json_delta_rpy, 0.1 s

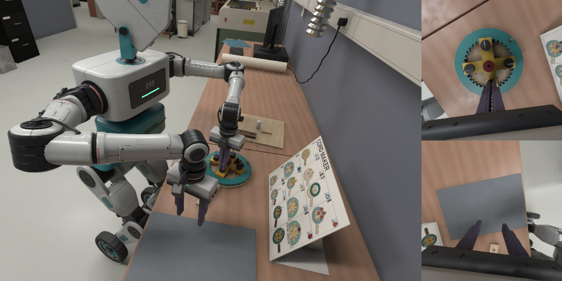R 484 -262 141, 0 0 -100, -100 1 0, 60. L 450 62 70, 0 0 -100, 100 -1 0, 3. Base. Camera 690 -639 730, -32 74 -59, 89 45 8

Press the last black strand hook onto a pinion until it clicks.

{"left": {"grip": 0.11}}
